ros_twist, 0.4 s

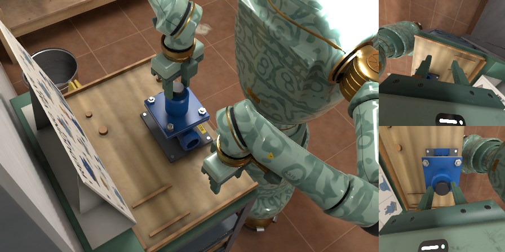R 437 0 196, 0 0 -100, -98 -19 0, 43. L 466 238 161, 0 1 -100, 100 9 0, 50. Base. Camera 742 456 898, -33 -42 -84, -83 55 4

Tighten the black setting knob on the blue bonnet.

right_twist: {linear: {x: 0.001, y: -0.001, z: 0.001}, angular: {x: 0.02, y: 0.00, z: 2.01}}
right_gripper: {position: 0.043}
left_twist: {linear: {x: 0.000, y: 0.000, z: 0.000}, angular: {x: 0.00, y: 0.00, z: 0.00}}
left_gripper: {position: 0.050}
cmd_vel: {linear: {x: 0.000, y: 0.000}, angular: {z: 0.000}}
